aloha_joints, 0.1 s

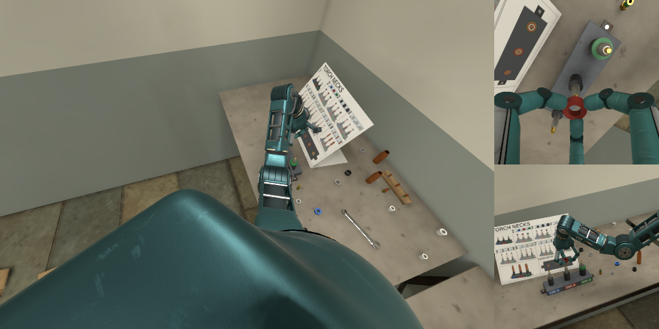R joints -41 45 79 -36 -101 -131, 524 304 137, 0 -1 -100, -93 38 0, 24, tips 0 -22 136, 16 9 136, -18 10 136. Torso joints 679. Base. Camera 74 53 709, 34 40 -85, 76 -65 0
[-0.720, 0.791, 1.381, -0.632, -1.768, -2.295, 0.17, 0.000, -0.022, 0.136, 0.016, 0.009, 0.136, -0.018, 0.010, 0.136, 0.679, 0.000, 0.000, 0.000]

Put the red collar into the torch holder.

[-0.727, 0.781, 1.360, -0.622, -1.735, -2.279, 0.06, 0.000, -0.019, 0.134, 0.013, 0.006, 0.134, -0.015, 0.006, 0.134, 0.679, 0.000, 0.000, 0.000]
